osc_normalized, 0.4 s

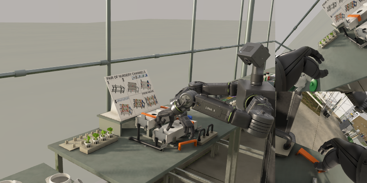R 403 68 898, -1 1 -100, -64 76 2, 32, tips 12 17 105, 20 62 106, 5 62 106, -8 34 55, -18 33 50. L 521 379 1055, 13 -5 -99, -93 34 -14, 27, tips 13 -20 104, 20 -59 105, 6 -59 105, -8 -34 55, -18 -33 50. Base. Camera 415 1665 1545, 17 -95 -24, -98 -18 2

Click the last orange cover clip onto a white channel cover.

[-0.004, 0.001, -0.030, 0.001, 0.006, -0.003, 0.20, 0.000, 0.000, 0.000, 0.000, 0.000, 0.000, 0.000, 0.000, 0.000, 0.000, 0.000, 0.000, 0.000, 0.000, 0.000, 0.000, 0.000, 0.000, 0.000, 0.000, 0.000, 0.32, 0.000, 0.000, 0.000, 0.000, 0.000, 0.000, 0.000, 0.000, 0.000, 0.000, 0.000, 0.000, 0.000, 0.000, 0.000, 0.000, 0.000, 0.000]
